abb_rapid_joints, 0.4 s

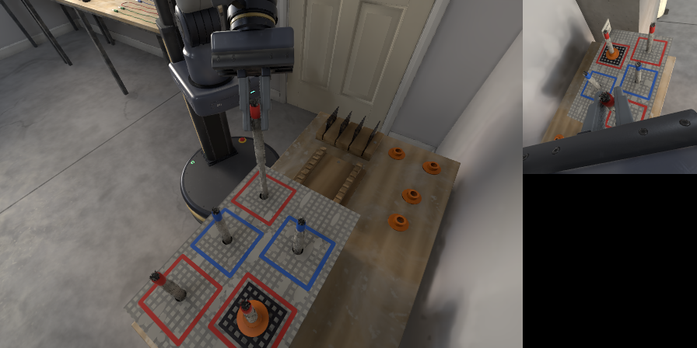R joints 3 20 91 -38 33 -125, 596 -105 372, 61 -37 -71, -53 -85 -1, 14. Torso joints 473. Base. Camera 850 -227 609, -56 27 -79, 50 86 -6
MoveAbsJ [3.3,20.4,91.0,-37.8,32.8,-125.3], vmax, fine, tool0;
g_MoveTo 14.5;
Set_torso [473.3];
Set_base [0.0,0.0,0.0];

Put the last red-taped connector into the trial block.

MoveAbsJ [3.4,28.4,97.8,-58.8,22.7,-101.8], vmax, fine, tool0;
g_MoveTo 0.4;
Set_base [-0.2,0.0,0.0];
